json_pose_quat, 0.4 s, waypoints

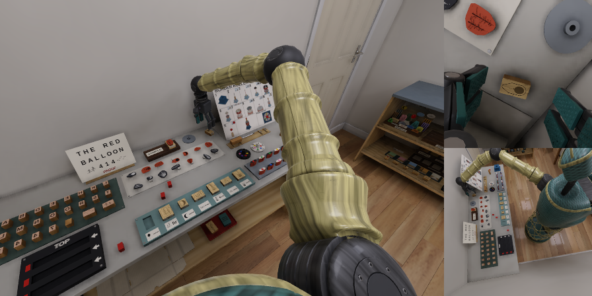R 889 -580 85, 1 -10 -100, 99 16 0, 82. Base. Head -40 40. Camera 116 -56 682, 59 -49 -65, -64 -77 0
{"arm": {"position": [0.889, -0.580, 0.085], "rotation": [0.037, 0.649, 0.759, -0.033], "gripper": 0.082}, "base": [0.000, 0.000, 0.000], "head": [-0.696, 0.701]}

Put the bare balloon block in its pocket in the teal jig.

{"arm": {"position": [0.889, -0.582, 0.061], "rotation": [0.036, 0.649, 0.760, -0.034], "gripper": 0.060}}
